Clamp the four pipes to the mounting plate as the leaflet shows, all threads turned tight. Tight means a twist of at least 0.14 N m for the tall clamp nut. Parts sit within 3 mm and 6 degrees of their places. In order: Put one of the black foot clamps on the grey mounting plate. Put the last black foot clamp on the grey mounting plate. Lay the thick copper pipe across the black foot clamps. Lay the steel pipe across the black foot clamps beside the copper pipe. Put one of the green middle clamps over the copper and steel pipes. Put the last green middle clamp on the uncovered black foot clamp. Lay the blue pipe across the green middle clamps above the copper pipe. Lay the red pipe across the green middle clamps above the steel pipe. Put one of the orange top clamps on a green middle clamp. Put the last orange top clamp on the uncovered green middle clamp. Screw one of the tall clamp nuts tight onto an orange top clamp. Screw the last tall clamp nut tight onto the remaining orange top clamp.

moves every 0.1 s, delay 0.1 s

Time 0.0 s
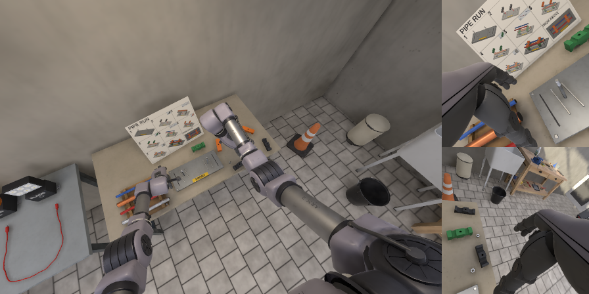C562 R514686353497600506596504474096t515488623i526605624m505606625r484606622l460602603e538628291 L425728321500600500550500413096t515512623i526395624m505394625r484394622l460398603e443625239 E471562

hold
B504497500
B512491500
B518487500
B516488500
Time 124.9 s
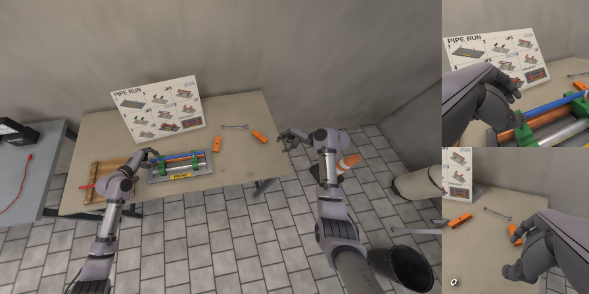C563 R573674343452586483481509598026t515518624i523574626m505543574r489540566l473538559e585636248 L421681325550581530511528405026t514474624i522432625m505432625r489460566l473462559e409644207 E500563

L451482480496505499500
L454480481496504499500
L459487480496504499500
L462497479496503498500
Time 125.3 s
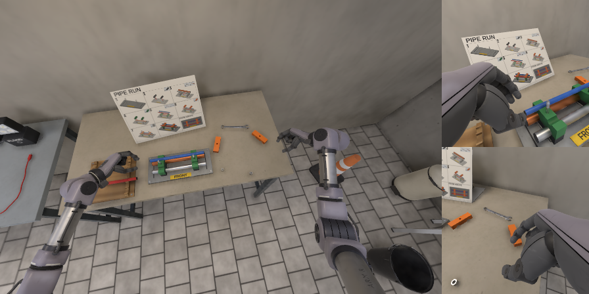C563 R573674343452586483481509598026t515518624i523574626m505543574r489540566l473538559e585636248 L401674317553582522505523403026t514474624i522432625m505432625r489460566l473462559e384627203 E500563

L463507477496502498500
L464512476498500499500
L463513477500498500500
L461510478501497500500
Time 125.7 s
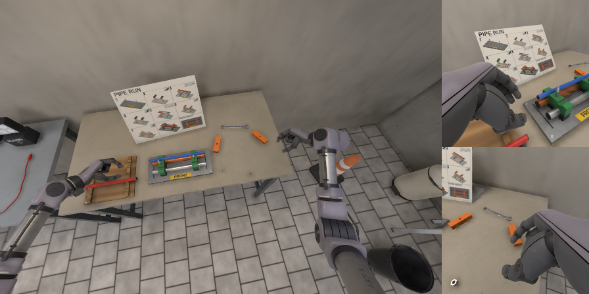C563 R573674343452586483481509598026t515518624i523574626m505543574r489540566l473538559e585636248 L386676307555582517503518402026t514474624i522432625m505432625r489460566l473462559e373613201 E500563

L459505481502496501500
L457501484504494503500
L453497487505493505500
L452497489506492505500
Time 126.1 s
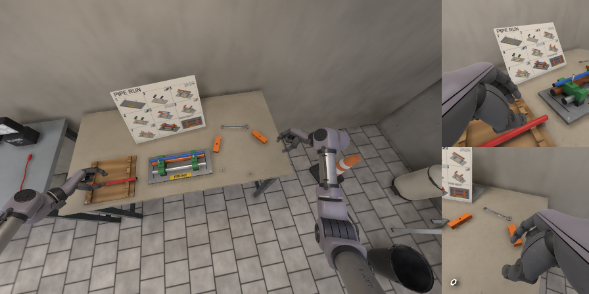C563 R573674343452586483481509598026t515518624i523574626m505543574r489540566l473538559e585636248 L366678299550583525510523403026t514474624i522432625m505432625r489460566l473462559e367601200 E500563

L458509494506492506500
L469525499506493506500
L490537505
L508538509
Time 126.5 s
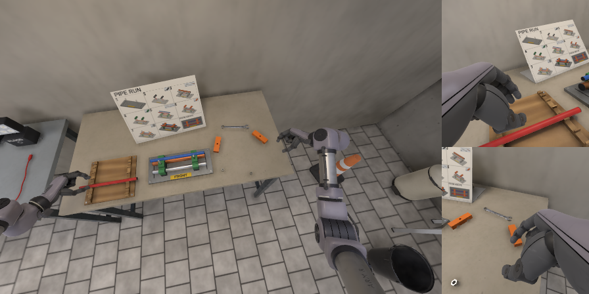C563 R573674343452586483481509598026t515518624i523574626m505543574r489540566l473538559e585636248 L350684297541584536517532407026t514474624i522432625m505432625r489460566l473462559e371609203 E500563

L516533511499500500500
L515524509498500500500
L509513505
L503504502500500500500
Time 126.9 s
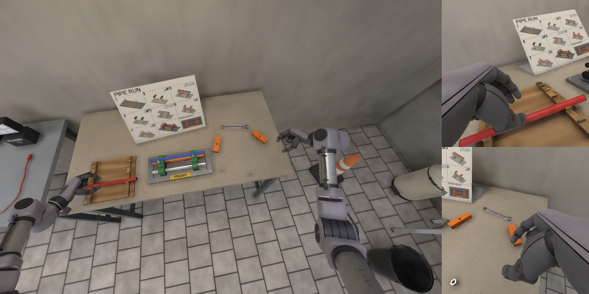C563 R574674343453586483481509598026t515518624i523574626m505543574r489540566l473538559e585636248 L355695301541584536517531407026t514474624i522432625m505432625r489460566l473462559e377618207 E500563

hold
hold
hold
hold
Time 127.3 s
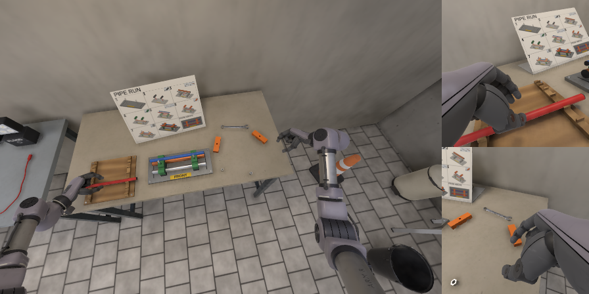C563 R573674343452586483481509598026t515518624i523574626m505543574r489540566l473538559e585636248 L356696301541584536517531407026t514474624i522432625m505432625r489460566l473462559e378619208 E500563

L499500499
L498500499
hold
hold
hold
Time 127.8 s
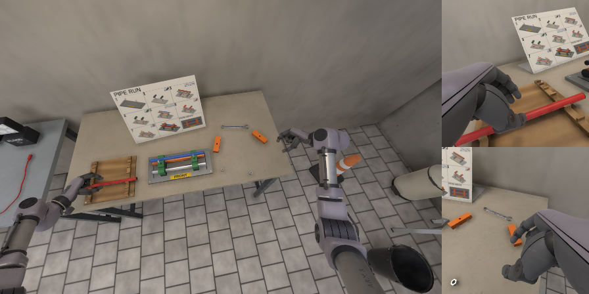C563 R573674343452586483481509598026t515518624i523574626m505543574r489540566l473538559e585636248 L355696301541584535517531407026t514474624i522432625m505432625r489460566l473462559e378619208 E500563

L503509502
L505518504
L507521504
L506517503
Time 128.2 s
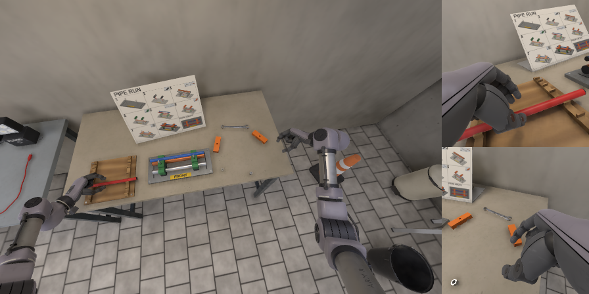C563 R574674343453586483481509598026t515518624i523574626m505543574r489540566l473538559e584636248 L357702302541584536518531407026t514474624i522432625m505432625r489460566l473462559e381623212 E500563

L503512502
L502508502
hold
hold
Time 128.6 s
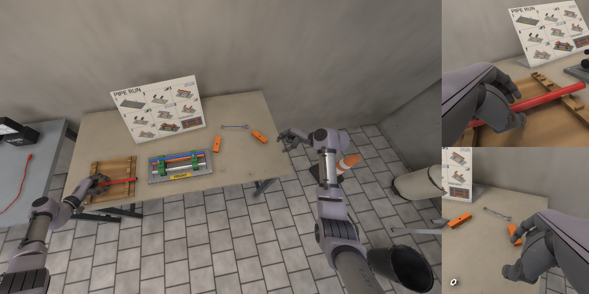C563 R574674343452586483481509598026t515518624i523574626m505543574r489540566l473538559e585636248 L358706303541584536518531407026t514474624i522432625m505432625r489460566l473462559e383625216 E500563

hold
Lt501499500m500501500
Lt501496500i500504500m500505500
hold
Lt500496500i500504500m500505500
Lt500497500i500504500m500505500
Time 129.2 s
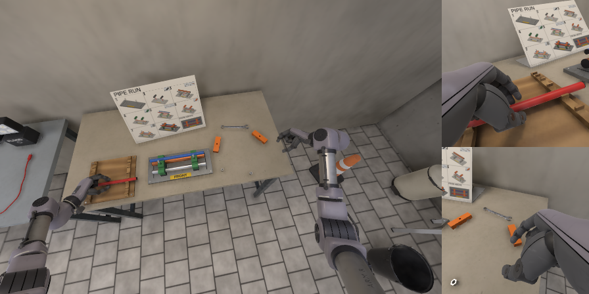C563 R573674343452586483481509598026t515518624i523574626m505543574r489540566l473538559e585636248 L358706303541584536517531407020t515471624i522435625m505436625r489460566l473462559e383625216 E500563

Lt500497500i500504500m500505500
Lt500497500i500504500m500505500
Lt500496500i500504500m500499500
Lt500501500i500504500
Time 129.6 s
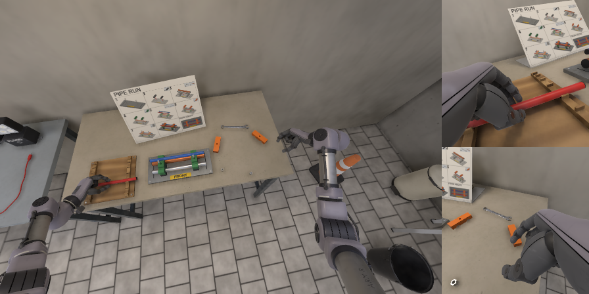C563 R573674343452586483481509598026t515518624i523574626m505543574r489540566l473538559e585636248 L358706303541584536517531407012t515467624i522440625m505440626r489460566l473462559e383625216 E500563

Lt500498500i500501500m500503499
Lt500491497i500504498m500507497r500500499l500500499
Lt501485495i500506497m500509496r500500497l500500497
L500500500i499507498m500508497
L498493500m500509497r500500497l500500498
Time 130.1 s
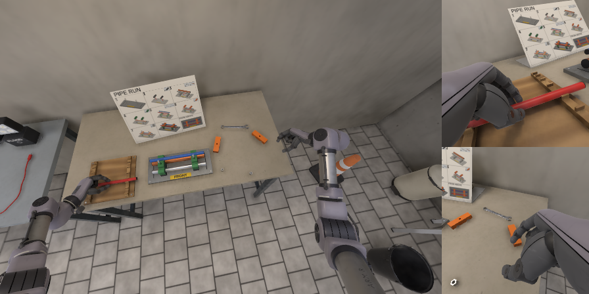C563 R574674343452586483481509598026t515518624i523574626m505543574r489540566l473538559e585636248 L358706303541584536517531407009t515465624i521441625m505441625r489460564l473462557e383625216 E500563

L497485500t502486496i499507498r500500497l500500498
L497471500499502499500t502486495l500500498
L498460501498504498500t501485495r500500497l500500498
L502453502496506498500t501484494i499507497l500499498
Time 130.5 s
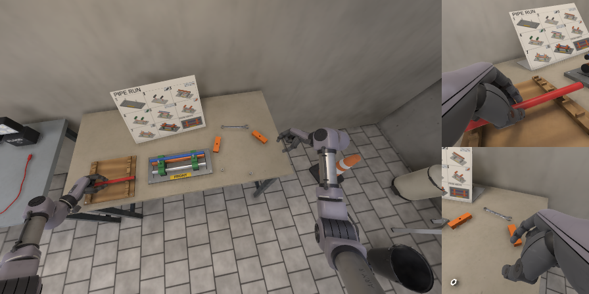C563 R574674343452586483481509598026t515518624i523574626m505543574r489540566l473538559e585636248 L357697303542584534516530406009t516466624i521442625m505442626r489460560l473462555e378619209 E500563

L510453503494508497500r500499497l500499498
L526466504492509497500m500509496l500499498
L541482506492509497500
L551491508493508498500t501485495r500499499l500499499
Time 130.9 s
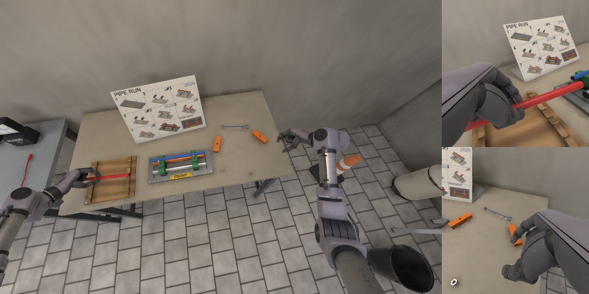C563 R573674343452586483481509598026t515518624i523574626m505543574r489540566l473538559e585636248 L364681303548585521506521402009t515465624i521442625m505442626r488459557l473461552e372611204 E500563

L552493509495506499500
L550490510498505500500
L550488510499504500500
L550490509501502500500
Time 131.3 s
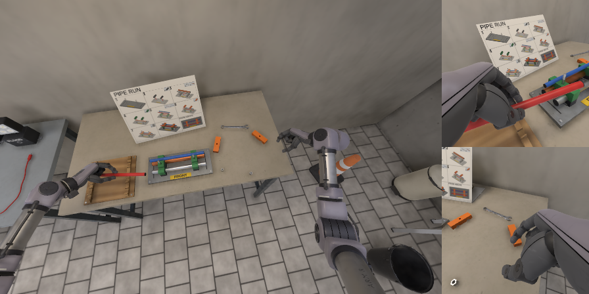C563 R573674343452586483481509598026t515518624i523574626m505543574r489540566l473538559e585636248 L385678307550586512498515401009t515465624i521442625m505442626r488458556l472460552e375616202 E500563

L550495507502500500500
L550504505504499500500
L549511505505498501500
L548513506505496501500
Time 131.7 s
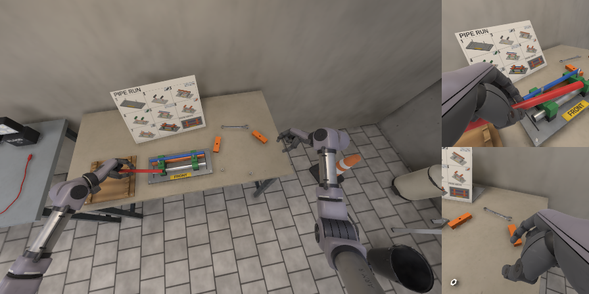C563 R573674343452586483481509598026t515518624i523574626m505543574r489540566l473538559e585636248 L406677310550586514498518402009t515465624i521442625m505442626r488458556l472460552e387630199 E500563

L546510506505495501500
L545506507505493501500
L543502507505492502500
L539496507505491502500
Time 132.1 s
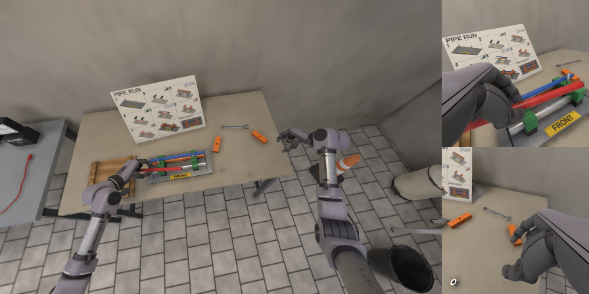C563 R574674343452586483481509598026t515518624i523574626m505543574r489540566l473538559e585636248 L422680313547585523504524403009t515465624i521442625m505442626r488458556l472460552e404642197 E500563

L533493507505492501500
L524492505503493501500
L517493504502494500500
L510495502501496500500
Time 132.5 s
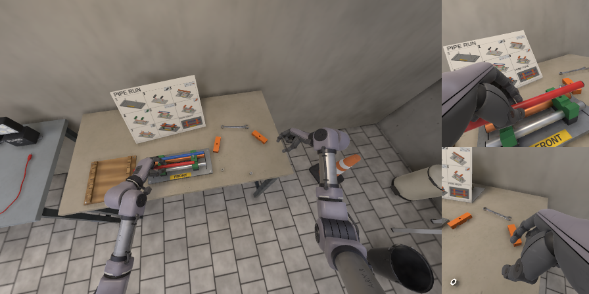C563 R573674343452586483481509598026t515518624i523574626m505543574r489540566l473538559e585636248 L436678316543584533514530406009t515465624i521442625m505442626r488458556l472460552e426650196 E500563

hold
hold
hold
L505504505
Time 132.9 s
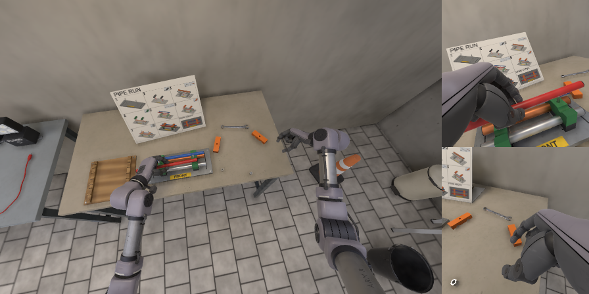C563 R573674343452586483481509598026t515518624i523574626m505543574r489540566l473538559e585636248 L438677317541584535518531406009t515465624i521442625m505442626r488458556l472460552e431651196 E500563

L512508510500501501500
L517513515
L518520516500501501500
L513526512
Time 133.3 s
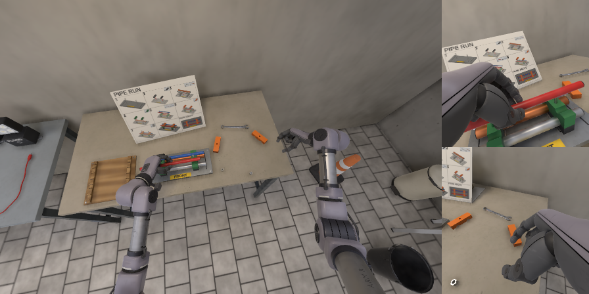C563 R574674343452586483481509598026t515518624i523574626m505543574r489540566l473538559e585636248 L443681321541584535516531406009t515465624i521442625m505442626r488458556l472460552e439653202 E500563

L506529506
L501527501
L500522500
L500514500
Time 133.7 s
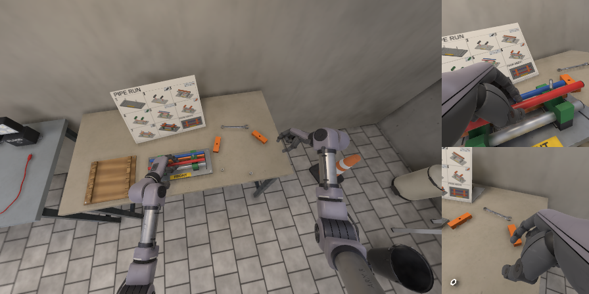C563 R573674343452586483481509598026t515518624i523574626m505543574r489540566l473538559e585636248 L446692324541584535516531406009t515465624i521442625m505442626r488458556l472460552e442653204 E500563

L500508500
hold
hold
L500501500
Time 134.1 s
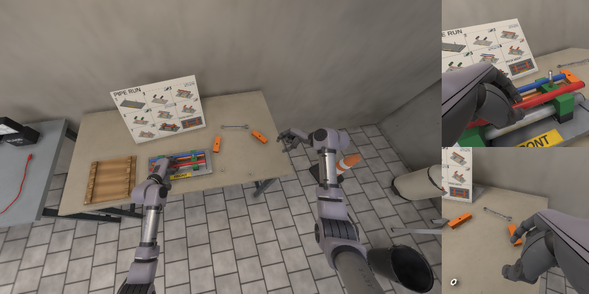C563 R573674343452586483481509598026t515518624i523574626m505543574r489540566l473538559e585636248 L446695324541584535516531406009t515465624i521442625m505442626r488458556l472460552e442653205 E500563

hold
Lt501489496i500505498m500507496r500499500l500499499
Lt500496499i500502499m500503499r500499500l500500499
Lt500501500i500499500m500499500r500501500l500501500
Lr500501500l500501501
Li500499500m500499500
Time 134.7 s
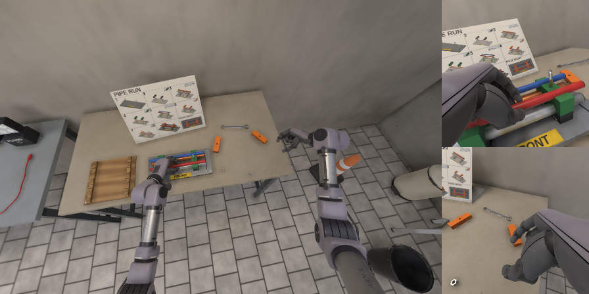C563 R573674343452586483481509598026t515518624i523574626m505543574r489540566l473538559e585636248 L446695324541584535516531406012t515467624i522440625m505440626r488458556l472461551e442653205 E500563

Lt500501500i500499500m500499500
Lt500503500i500497500m500497500
Lt500507500i501493500m500492500r500501503l500500502
Lr500501505l500501505
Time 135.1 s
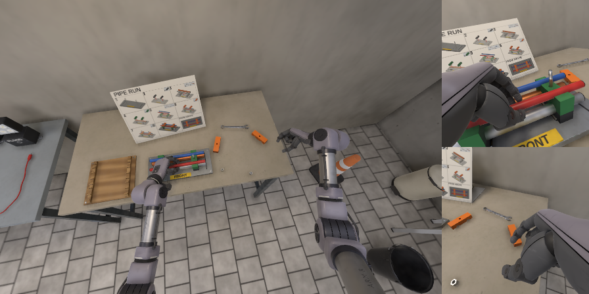C563 R573674343452586483481509598026t515518624i523574626m505543574r489540566l473538559e585636248 L446695324541584535516531406016t515469624i522438625m505438626r488458556l472461552e442653205 E500563

Lt500503500m500496499r500501505
L500498500r500501506l500501504
R503500500500503500500 L500489500l500501503
R507500500500507500500 L499478499r500500503
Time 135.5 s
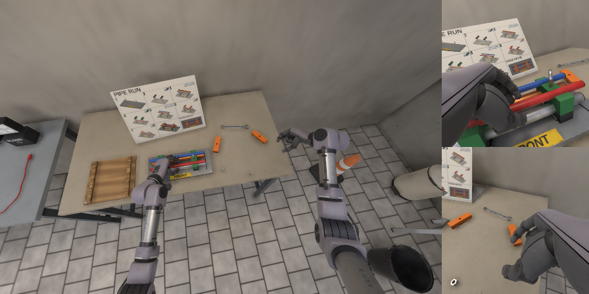C563 R574674343452586483481509598026t515518624i523574626m505543574r489540566l473538559e585636248 L446695324541584535516531406026t515474624i522433625m505432625r489460564l473462557e442653204 E500563

R512500500500512500500 L493466494
R515500500500516501500 L486461489r500500501l500500501
R517501499500518501500 L478466482
R518501500500518501500 L473474478
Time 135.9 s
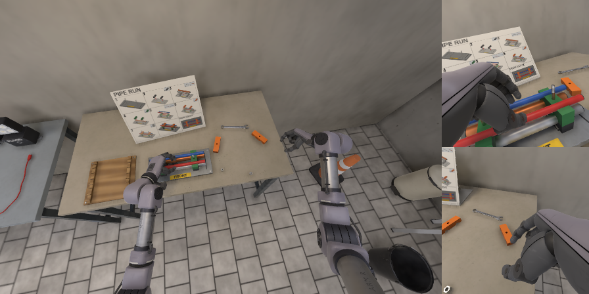C563 R579674343450586492499509600026t515518624i523574626m505543574r489540566l473538559e587638243 L442681321540584535516531406026t515474624i522433625m505432625r489460566l473463559e435652199 E500563

R519500500501519500500 L474483478
R518500500501518500500 L481488484
R518500500500518500500 L490493491
R518500501500519500500
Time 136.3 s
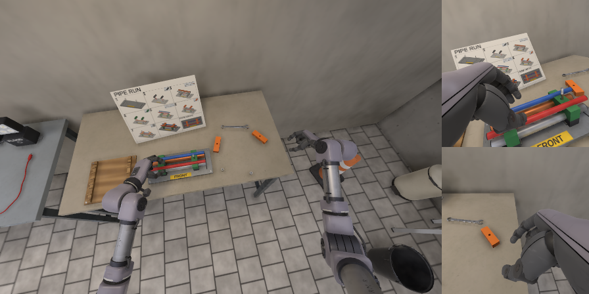C563 R585674344449586505522508597026t515518624i523574626m505543574r489540566l473538559e589640238 L433674313540585535516531406026t515474624i522433625m505432625r489460566l473463560e423649193 E500563

R518501501500519500500
R517501500500519501500
R517501500500519501500
R517500500500519500500
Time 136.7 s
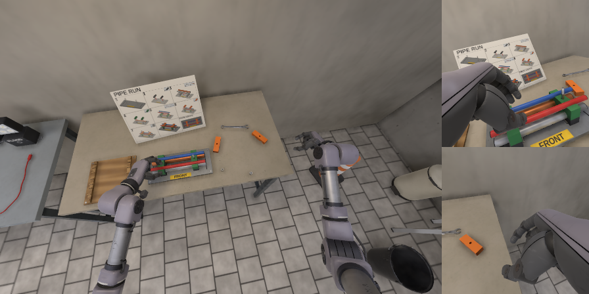C563 R594674345451585519550509586026t515518624i523574626m505543574r489540566l473538559e588642234 L432674312541584535516531406026t515474624i522433625m505432625r489460566l473463560e421649192 E500563

R518500501500519500500
R518500501500519500500
R518501500500519500500
R517500500501519500500
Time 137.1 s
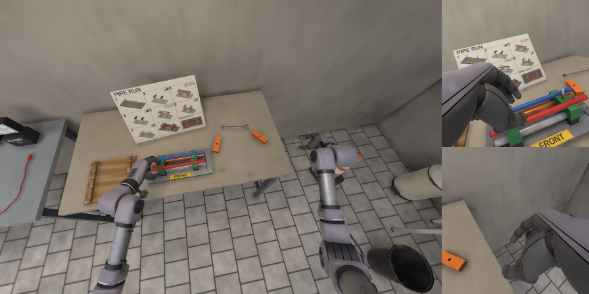C563 R601674345458585532571509570026t515518624i523574626m505543574r489540566l473538559e587643233 L432674312541584535516531406026t515474624i522433625m505432625r489460566l473463560e421649192 E500563

R515501501501517500500
R513500501500515500500
R511500501500512500500
R509500500500510500500
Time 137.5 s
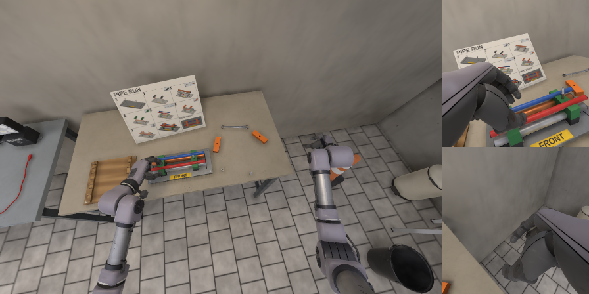C563 R608674346466585541585509551026t515518624i523574626m505543574r489540566l473538559e585643234 L432674312541584535516531406026t515474624i522433625m505432625r489460566l473463560e421649192 E500563

R504500500
hold
hold
hold
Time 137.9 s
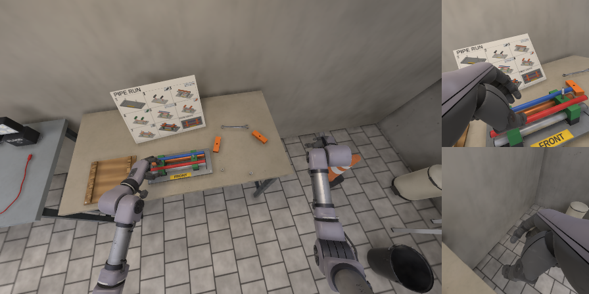C563 R610674346469585543588509546026t515518624i523574626m505543574r489540566l473538559e584643234 L432674312541584535516531406026t515474624i522433625m505432625r489460566l473463560e421649192 E500563

B501503505
B503510519
B506519538
B507526551
B508527554
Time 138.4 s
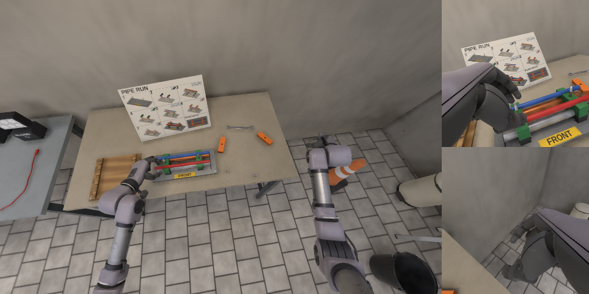C563 R610674346469585543588509546026t515518624i523574626m505543574r489540566l473538559e582643236 L433674312541584535516531406026t515474624i522433625m505432625r489460566l473463560e420649190 E500563

B506522544
B504513527
hold
hold
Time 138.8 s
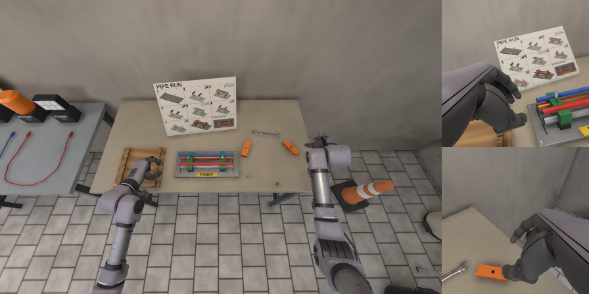C563 R609674346469585543588509546026t515518624i523574626m505543574r489540566l473538559e584643234 L432674312541584535516531406026t515474624i522433625m505432625r489460566l473463560e421649192 E500563

hold
L499500500
hold
hold
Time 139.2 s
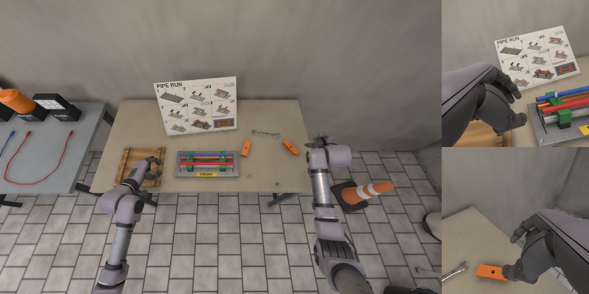C563 R609674346469585543588509546026t515518624i523574626m505543574r489540566l473538559e584643234 L432674312541584535516531406026t515474624i522433625m505432625r489460566l473463560e421649192 E500563

R500501500
R498509502
R496520505
R493533509
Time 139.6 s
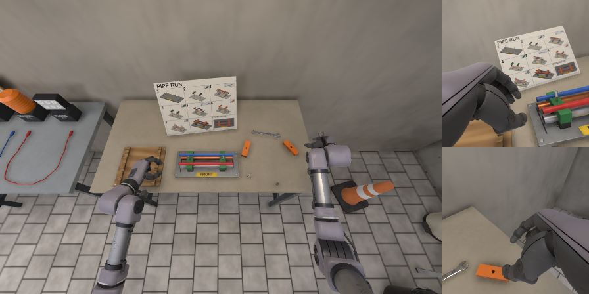C563 R609677347469585543588509546026t515518624i523574626m505543574r489540566l473538559e582644235 L432674312541584535516531406026t515474624i522433625m505432625r489460566l473463560e421649192 E500563

R492542511
R491545511
R492541510
R493535508
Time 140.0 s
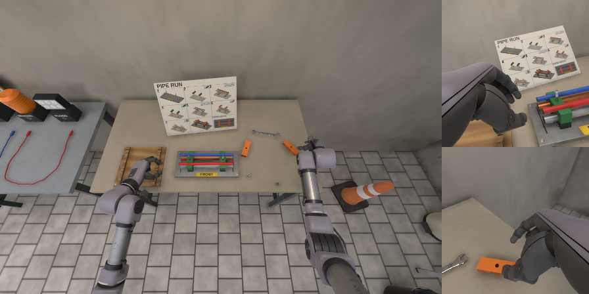C563 R606693351468585543588509546026t515518624i523574626m505543574r489540566l473538559e576643241 L432674312541584535516531406026t515474624i522433625m505432625r489460566l473463560e421649192 E500563

R495525506
R498515503
hold
R500500500
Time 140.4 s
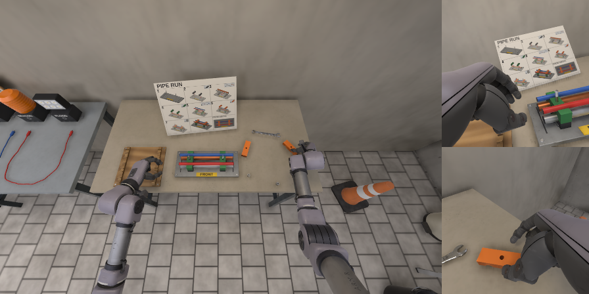C563 R604702353469585543588509546026t515518624i523574626m505543574r489540566l473538559e574642244 L432674312541584535516531406026t515474624i522433625m505432625r489460566l473463560e421649192 E500563

hold
R499501501
R498508504
R496515508
